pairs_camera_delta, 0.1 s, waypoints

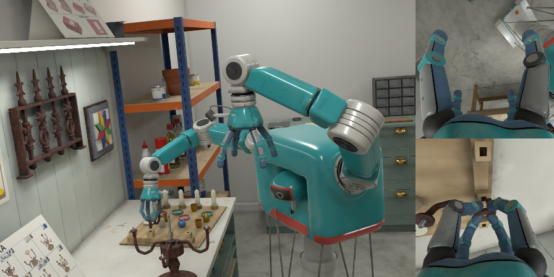R -226 322 1900, 2 100 -1, -88 1 -47, 12, tips 0 -12 122, 13 0 121, 0 13 121, -12 0 121. L 97 47 1149, 9 98 20, -39 -15 91, 126, tips 0 73 123, 73 0 123, 0 -73 123, -73 0 123. Base. Camera 774, -9 -98 -20

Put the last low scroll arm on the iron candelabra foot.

R: position x=+13 y=-17 z=-45 rotation rx=+0.2 ry=-0.2 rz=+0.0 grip=-12 thumb thumb_x=+0 thumb_y=+15 thumb_z=-9 index index_x=-21 index_y=+0 index_z=-13 middle middle_x=+0 middle_y=-20 middle_z=-12 ring ring_x=+21 ring_y=+0 ring_z=-14 | L: position x=+0 y=+0 z=+0 rotation rx=+0.0 ry=+0.0 rz=-0.1 | base forward=+0 left=+0 turn_left=-0.1
